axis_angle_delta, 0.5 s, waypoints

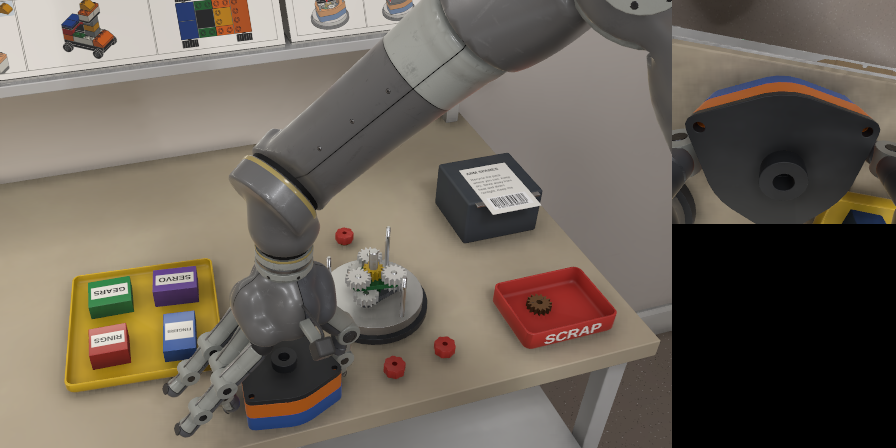R 457 350 825, -1 4 -100, -25 97 4, 110, tips 0 -68 176, 30 125 157, 0 66 178, -30 122 159. Base. Camera -134 397 1514, 78 -14 -61, -18 -98 0

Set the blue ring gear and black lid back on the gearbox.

position: 0.0 0.0 0.0; gripper: 10.3; thumb: 0.0 -0.3 0.0; index: 0.0 -0.1 0.0; middle: 0.0 -1.0 0.0; ring: 0.0 0.3 -0.3
base: 0.0 0.0 0.0
